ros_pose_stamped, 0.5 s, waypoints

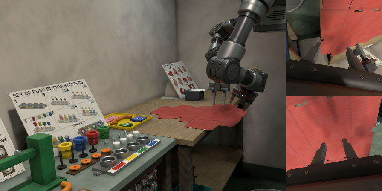R 348 -68 809, 0 14 -99, -100 1 0, 44. L 220 24 829, 41 -55 -73, 87 0 49, 68. Base. Camera -69 1464 1160, 51 -84 -18, -86 -51 -5
right_pose: {position: {x: 0.3480, y: -0.0682, z: 0.8086}, orientation: {x: -0.702, y: 0.709, z: 0.049, w: 0.050}}
right_gripper: {position: 0.0439}
left_pose: {position: {x: 0.2202, y: 0.0242, z: 0.8285}, orientation: {x: 0.707, y: 0.605, z: -0.025, w: 0.365}}
left_gripper: {position: 0.0682}
base: {forward: 0.0000, left: 0.0000, turn_left: 0.000}

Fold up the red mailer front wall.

right_pose: {position: {x: 0.3470, y: -0.0677, z: 0.7562}, orientation: {x: -0.699, y: 0.712, z: 0.049, w: 0.050}}
left_pose: {position: {x: 0.2305, y: 0.0156, z: 0.7625}, orientation: {x: 0.711, y: 0.600, z: -0.028, w: 0.365}}
